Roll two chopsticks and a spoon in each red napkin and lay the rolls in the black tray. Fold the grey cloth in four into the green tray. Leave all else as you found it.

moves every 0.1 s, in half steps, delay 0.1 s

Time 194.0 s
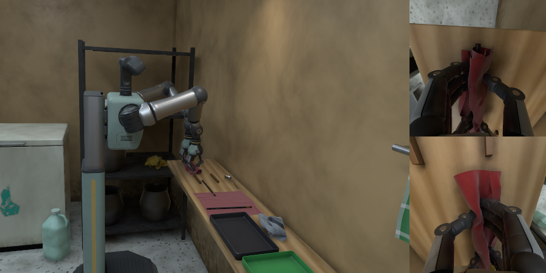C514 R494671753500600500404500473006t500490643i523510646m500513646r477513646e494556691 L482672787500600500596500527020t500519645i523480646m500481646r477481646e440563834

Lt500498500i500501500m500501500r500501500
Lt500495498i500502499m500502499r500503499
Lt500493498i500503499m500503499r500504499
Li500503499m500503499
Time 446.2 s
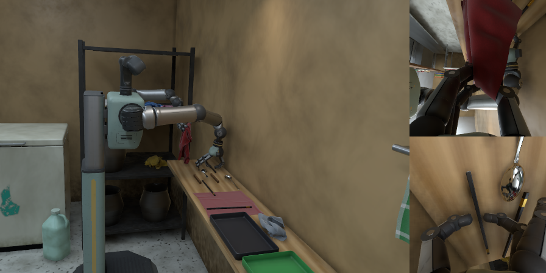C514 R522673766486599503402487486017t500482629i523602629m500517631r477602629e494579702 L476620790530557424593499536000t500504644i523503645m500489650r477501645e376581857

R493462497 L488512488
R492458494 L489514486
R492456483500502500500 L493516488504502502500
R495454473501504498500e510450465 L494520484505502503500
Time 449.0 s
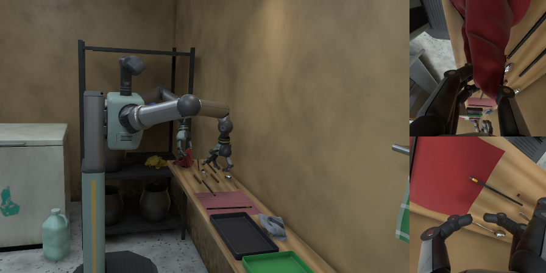C514 R531646669498600505426495567017t500482629i523602629m500517631r477602629e487558611 L479655758511593465595500531000t500503644i523503645m500489650r477501645e429572844

R515512427499522502500e477510465 L506520478506500501500
R514514423499524502500 L506520478505500503500
R514516425500524500500 L505518480505500503500
R514520425500524500500 L503518479506500501500
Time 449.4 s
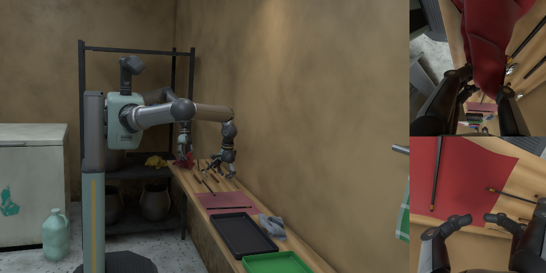C514 R535648652498600506439494579017t500482629i523602629m500517631r477602629e482561602 L480659753510595469595500531000t500503644i523503645m500489650r477501645e437573839

R515522427501522503500 L503516479506500501500
R515522432501520503500t500499500 L504516482
R513520435499520502500 L505516485504500502500
R511516443500518500500e490506489 L503512484504500502500
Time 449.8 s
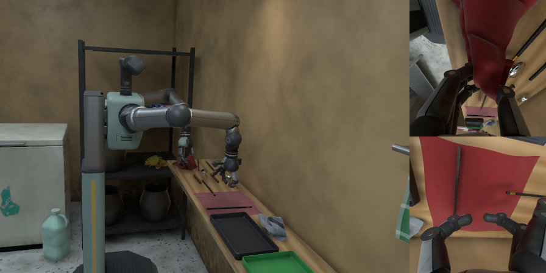C514 R538653636497600508453492588018t500482628i523602629m500517631r477602629e478566596 L482663749509596473595500531000t500503644i523503645m500489650r477501645e444573833

R509516449500516500500 L502510486504500500500
R506512459500512500500 L501510489
R502508477500508500500 L500508496502500501500
R501502494
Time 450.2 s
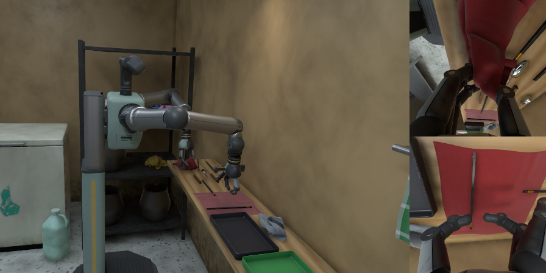C514 R540656626497600508463491593018t500481628i523602629m500517631r477602629e476568594 L483664746508597475595500531000t500503644i523503645m500489650r477501645e448574829

hold
hold
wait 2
R498500504 L498502504
R497498505
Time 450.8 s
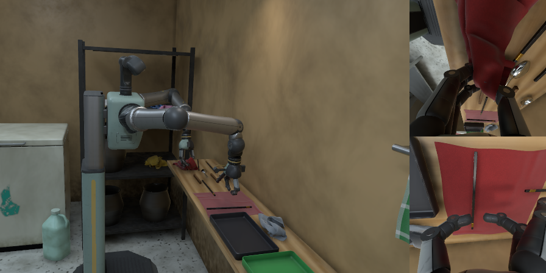C514 R541656625498600508464491593018t500481628i523602629m500517631r477602629e475568593 L483665746508597476595500531000t500503644i523503645m500489650r477501645e449574829

hold
hold
L497500501
hold
R498508499500502500500 Lt500493496i500499500m500513495r500499500
